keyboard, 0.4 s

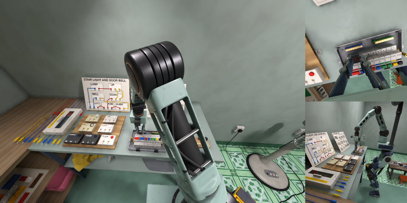R -84 624 404, 0 100 -4, 100 0 -6, 21. Base. Camera 695, 0 65 76, 100 0 0

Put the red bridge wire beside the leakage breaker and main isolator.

> f5 q2 x11
